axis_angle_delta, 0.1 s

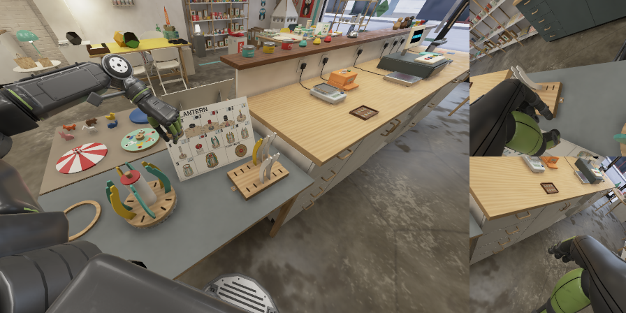R 351 -340 1197, 1 0 -100, 97 -25 1, 96, tips 15 -12 123, 21 106 124, 4 106 125, -13 107 122, -28 104 102. L 421 347 1073, 2 -2 -100, 4 100 -2, 7, tips 15 -31 124, 16 -62 125, 6 -44 74, -10 -40 66, -21 -39 60. Base. Head 17 46. Camera 98 24 1407, 67 21 -72, 30 -96 0

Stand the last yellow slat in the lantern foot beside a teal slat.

right position: 0.0 0.0 0.0; rotation: 0.96 0.27 0.08 0.1
left position: 3.5 -4.6 0.7; rotation: 0.03 -0.07 1.00 5.3; thumb: 0.0 0.0 0.0; index: 0.0 -0.1 0.0; middle: 0.0 0.0 0.0; ring: 0.0 0.1 -0.1; little: 0.0 0.0 -0.1
base: 0.0 0.0 0.0
head: -0.1 0.0
